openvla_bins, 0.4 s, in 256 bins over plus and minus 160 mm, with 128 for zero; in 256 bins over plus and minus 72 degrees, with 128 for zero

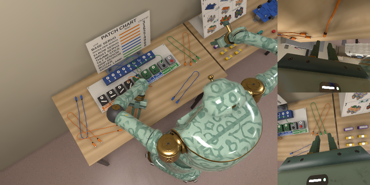R 464 -309 1368, -32 -5 94, 79 -56 24, 26. L -22 151 1397, -18 92 35, 97 21 -7, 26. Base. Camera 1412, 1 -36 -93

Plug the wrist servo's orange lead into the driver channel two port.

128 128 128 128 128 128 60 125 144 150 129 127 127 60 128 128 128
